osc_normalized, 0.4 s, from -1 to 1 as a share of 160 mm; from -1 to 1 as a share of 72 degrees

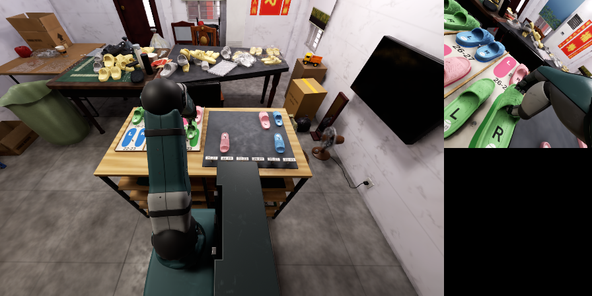R 123 -633 104, 4 -6 -100, 2 -100 6, 32, tips 16 23 124, 21 70 125, 4 70 125. Base. Head -90 50. Camera -60 96 746, 0 -64 -77, -100 0 0

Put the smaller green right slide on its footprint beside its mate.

[-0.022, -0.013, -0.218, 0.003, 0.003, 0.000, 0.64, 0.000, 0.000, 0.000, 0.000, 0.000, 0.000, 0.000, 0.000, 0.000, 0.000, 0.000, 0.000, 0.000, 0.000]
